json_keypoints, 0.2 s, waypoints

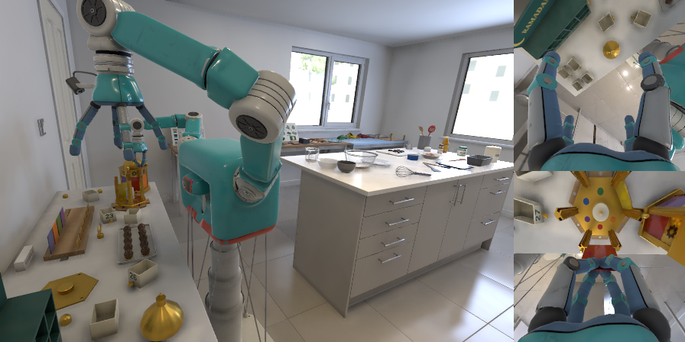R 206 -603 217, 0 1 -100, -78 -63 0, 2, tips 0 -9 122, 9 0 122, 0 7 122, -7 0 122. L 378 317 483, 0 0 -100, 0 -100 0, 126, tips 0 73 123, 73 0 123, 0 -73 123, -73 0 123. Base. Camera 433 845 577, -54 -80 -27, -83 55 4
{"right": {"points": [206.6, -603.8, 337.0, 214.7, -596.0, 217.0, 197.6, -609.9, 217.0], "thumb": [0.0, -8.8, 121.7], "index": [8.8, 0.0, 121.9], "middle": [0.0, 6.7, 122.3], "ring": [-6.5, 0.0, 122.5]}, "left": {"points": [377.5, 316.8, 603.3, 377.5, 243.8, 483.3, 377.5, 389.9, 483.3], "thumb": [0.0, 72.7, 123.1], "index": [72.8, 0.0, 123.1], "middle": [0.0, -72.8, 123.1], "ring": [-72.8, 0.0, 123.1]}, "base": [0.0, 0.0, 0.000]}

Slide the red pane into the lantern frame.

{"right": {"points": [205.5, -603.9, 314.3, 212.8, -596.8, 194.3, 197.2, -609.4, 194.3], "thumb": [-1.0, 3.2, 114.6], "index": [-9.2, 0.0, 110.8], "middle": [-2.0, -14.3, 107.3], "ring": [15.4, 0.0, 107.5]}, "left": {"points": [377.5, 316.8, 603.3, 377.5, 243.7, 483.3, 377.5, 389.8, 483.3]}}
